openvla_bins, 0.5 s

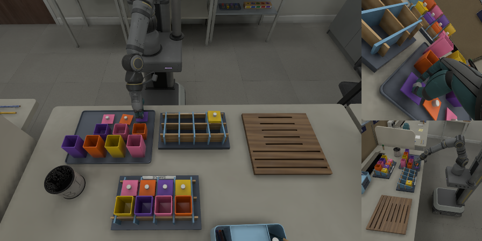R -167 -23 806, 0 55 84, -1 84 -55, 2, tips 13 28 104, 13 49 105, 6 37 59. Base. Camera 694, -1 -55 -83

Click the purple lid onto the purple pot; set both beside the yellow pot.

73 133 80 128 128 128 0 128 129 128 128 126 127 128 128 126 128 128 128
